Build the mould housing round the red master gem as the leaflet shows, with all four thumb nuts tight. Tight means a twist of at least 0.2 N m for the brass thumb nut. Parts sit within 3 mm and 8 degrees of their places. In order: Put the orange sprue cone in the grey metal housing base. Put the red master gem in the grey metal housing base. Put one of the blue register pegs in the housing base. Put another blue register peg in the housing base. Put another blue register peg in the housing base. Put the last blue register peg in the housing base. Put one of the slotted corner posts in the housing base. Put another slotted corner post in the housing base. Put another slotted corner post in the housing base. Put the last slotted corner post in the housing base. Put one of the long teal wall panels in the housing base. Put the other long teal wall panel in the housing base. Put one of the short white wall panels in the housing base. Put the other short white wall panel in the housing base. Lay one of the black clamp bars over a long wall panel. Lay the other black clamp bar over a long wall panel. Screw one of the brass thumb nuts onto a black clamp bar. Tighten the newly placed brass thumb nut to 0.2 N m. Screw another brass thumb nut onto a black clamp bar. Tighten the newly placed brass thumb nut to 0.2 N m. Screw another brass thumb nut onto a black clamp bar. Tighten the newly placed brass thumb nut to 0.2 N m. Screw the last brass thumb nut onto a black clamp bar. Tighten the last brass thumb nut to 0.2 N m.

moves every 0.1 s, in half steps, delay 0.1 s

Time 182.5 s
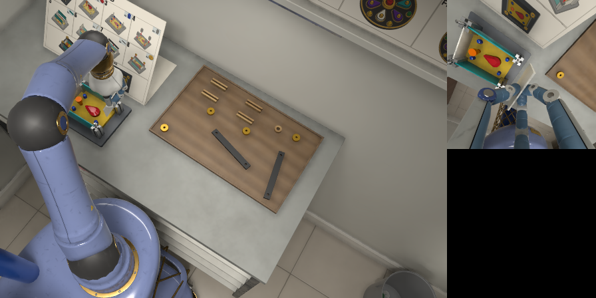C565 R441767410501600501588500452000t500489646i505504646m495504646e434666338

R468512495500508502500
R482522495500504502500
R492516497
hold
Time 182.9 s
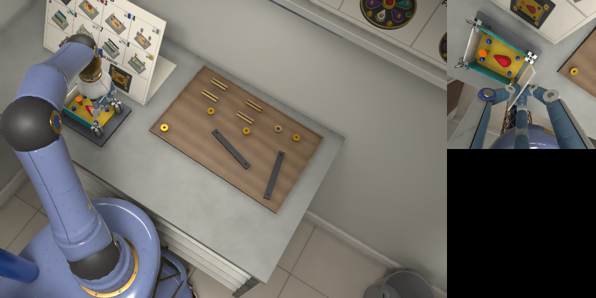C565 R434770408500600500585500448000t500489646i505504646m495504646e431666338

R502500500
hold
hold
hold
R500510500496502497500
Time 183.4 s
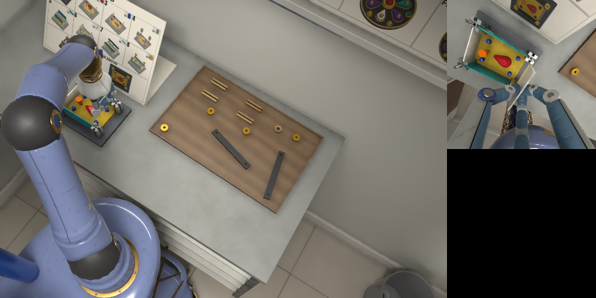C565 R434771408500600500585500448000t500489646i505504646m495504646e431666338

R502520500494502497500e483514518
R502528500496500497500
R500530500
R500526500
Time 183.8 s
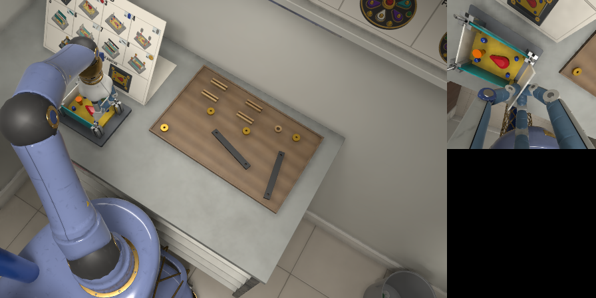C565 R434775408502600497585497447000t500489646i505504646m495504646e429669341

R500518500
R500514498
R500516498
R500522500
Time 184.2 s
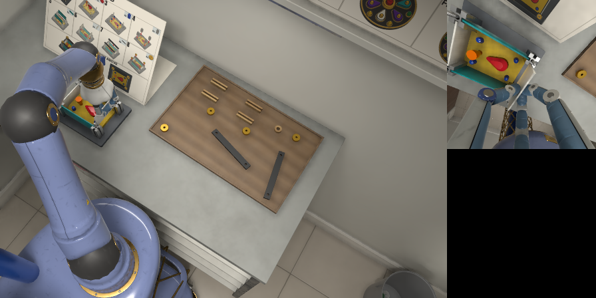C565 R434780408502600497585497447000t500489646i505504646m495504646e428670343

R500528500
R500532500
R500534500
R500532500
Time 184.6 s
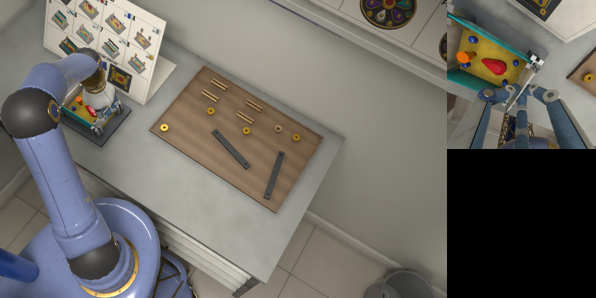C565 R434786408502600497585497447000t500489646i505504646m495504646e427673346

R500528500
R500514500
R500504498
hold
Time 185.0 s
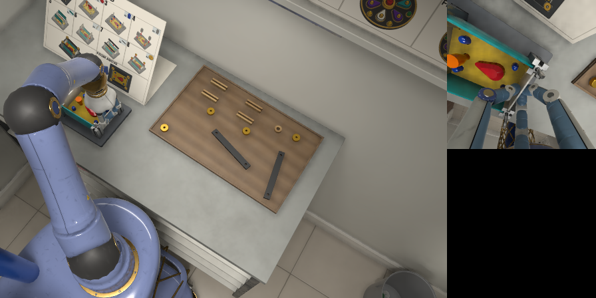C565 R434791408502600497585497447000t500489646i505504646m495504646e427675349

hold
Rt500511494i486491491m514491490
Rt500504498i495497497m505497497
Rt500499500i501500500m499500500
Rt500499500i501501500m499501500
Rt500499500i501501500m499501500
R500498500t500498500i502501500m498501500
R500488500t500495500i506503500m494503500
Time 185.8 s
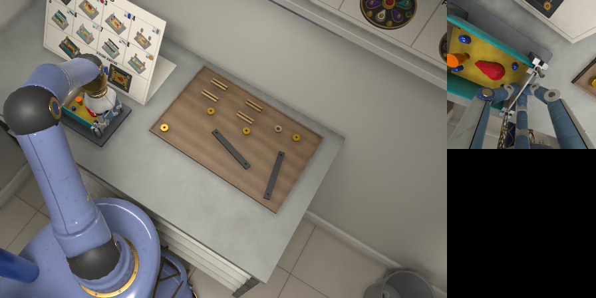C565 R434791408502600498585497447005t500487647i507506646m493506646e427675349

R500474500t500494500i507503500m493503500
R500462500t500497500
R500456500502500502500t500501500
R502464500504500503500t500501500
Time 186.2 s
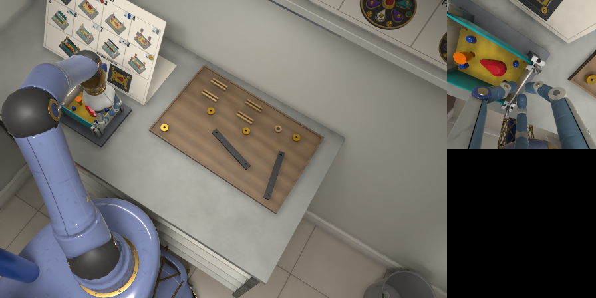C565 R434786408502600498585498447017t500482647i513508646m487508646e427673346

R502472500
R500484500502500500500
hold
hold
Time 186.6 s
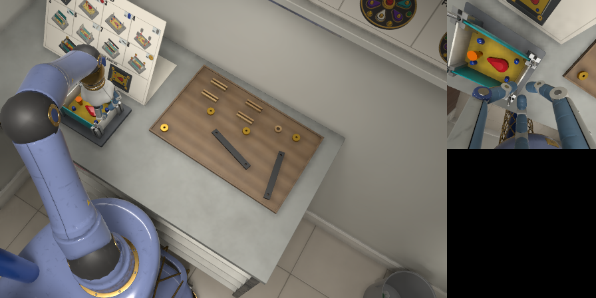C565 R434780408500600500585500447018t500483647i514509646m486509646e429670342

Rm499500500
Rt500491503i509504503m491504503
Rt500470506i527515506m474515506
Rt500453504i544525504m456525504
Rt500448497i546527497m454527497
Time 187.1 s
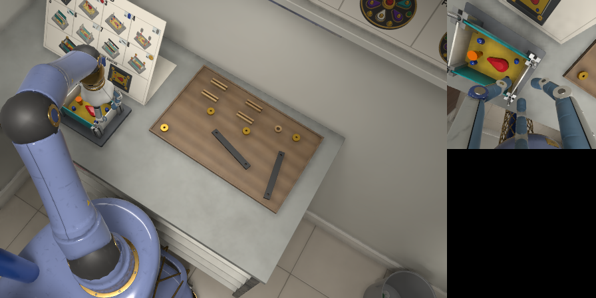C565 R434780408500600500585500447039t500471650i524514650m476514650e429670342

Ri533519494m467519494
Rt500481495
hold
hold
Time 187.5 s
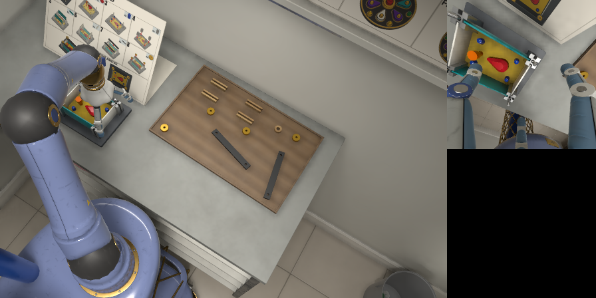C565 R434780408500600500585500447142t500419647i570540647m430540647e429670342

hold
R504486499500498500500t500506500i498499500m502499500
R508474499500496500500t500512500i493496500m507496500
R523474495500492500500t500512500i490494500m510495500
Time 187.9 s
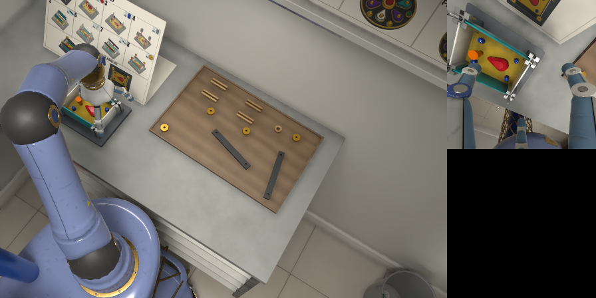C565 R435778408500600500586500448142t500421647i569540647m431540647e429669342

R537484493500490500500t500509499i491495499m509495499
R552496491500488500500t500506499i491495499m508495499
R558506490500484500500t500505500i491495500m509495500
R560510491500480500500t500505500i490494500m510494500
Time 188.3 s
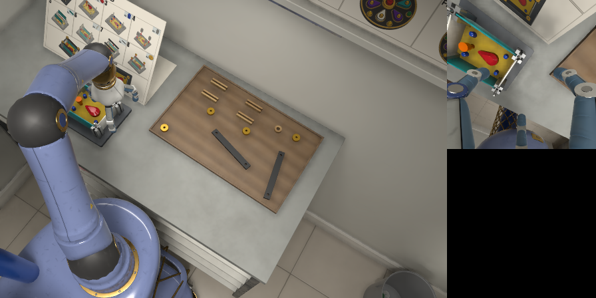C565 R444775407500600501590500456116t500434646i557533646m443533647e434667340

R562510489498480500500t500506500i489494500m510494500
R562508489500478500500t500507500i490494500m510494500
R562508489500478500500t500508500i490494500m510494500
R564508489500476498500t500508500i490494497m510494498
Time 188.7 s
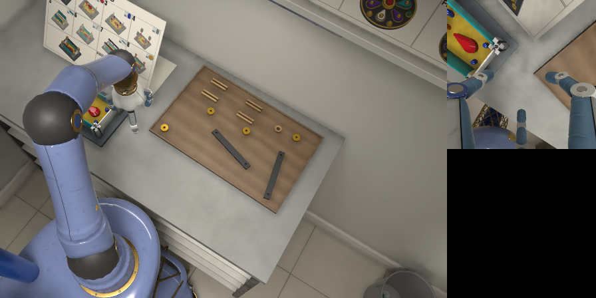C565 R458778404500600500596501471092t500441647i545526647m455526647e440666341

R562510489500476498500t500508500i490494493m510494494
R562510489500476500500t500508500i490494489m510494489
R562510489500474500500t500509499i490494489m511494488
R562510489500472498500t500511493i496498494m504498494
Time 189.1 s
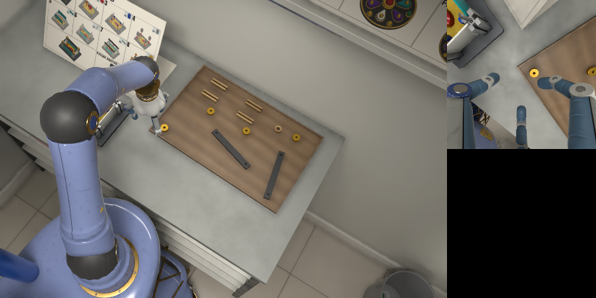C565 R471780401500600500599501490064t500452647i531518638m468518639e447666342

R562508489500472498500t500512490i496498497m503498496
R562508489500474500500t500513488m502499498
R562510489500474500500t500509497i497498498
R562510491500472498500t500503501i492495496m508495496
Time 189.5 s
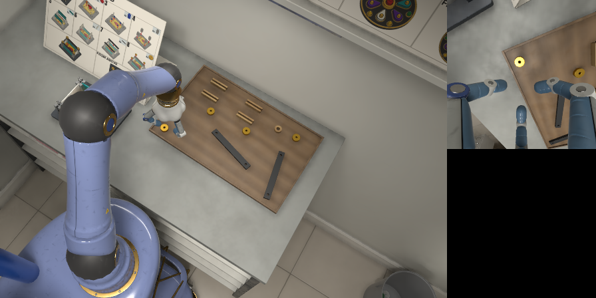C565 R485782398499600500599500511046t500468635i526515633m473515633e454667343

R562508491500474498500t500497502i500500499m501500500
R562510489500474500500t500500496i502501501m499501501
R562510489500474500500t500501497i500500501m500500501
R562510489500474498500t500505497i494497497m506496497
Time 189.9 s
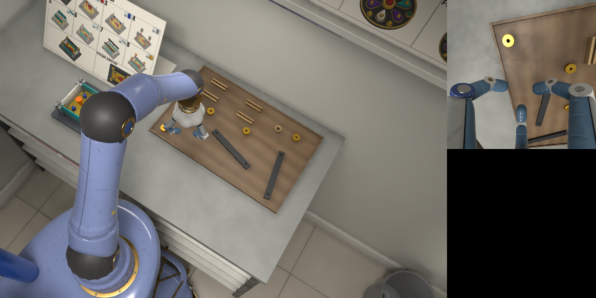C565 R499784396499600500595500532043t500468635i525514632m475515632e462669344

R562510489500476498500t500499499i500501500m499500500
R562508489500478500500t500500499i503502501m497502501
R560508489500478500500
R562510489500480498500
